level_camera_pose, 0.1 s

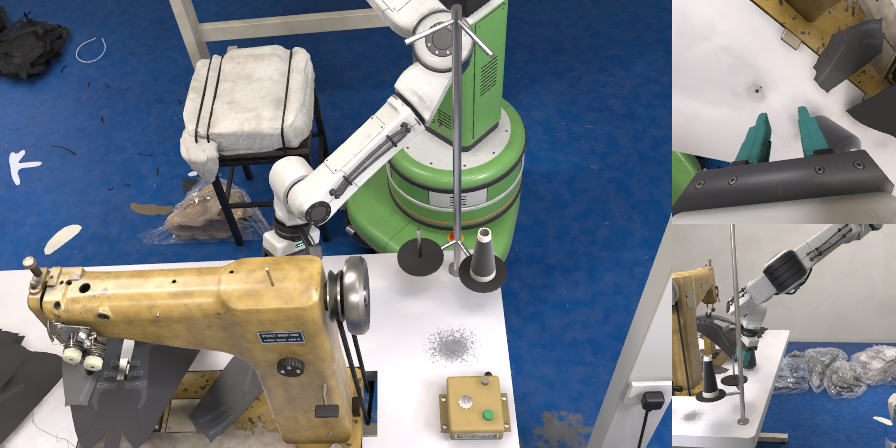R -241 1143 763, -21 93 -31, -74 -36 -57, 37. Camera 1230, -10 78 61, 99 13 0
R440786441479593469426464443037

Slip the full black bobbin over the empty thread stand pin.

R441786440486592464417469453037
